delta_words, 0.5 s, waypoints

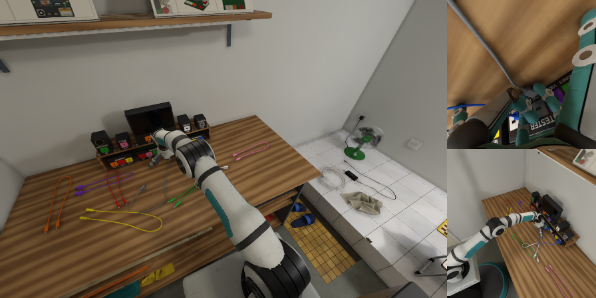R -332 775 752, -8 94 34, -23 -35 91, 44, tips 0 28 100, 114 -37 127, 22 19 144, -14 30 150, -113 -37 128. Base. Camera 783, 0 68 73, 100 0 0

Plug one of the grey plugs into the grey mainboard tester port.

R left 1 up 1 tipaway 0 close 5t500500500i498501501m500500500r501492498l501501501 B500500500
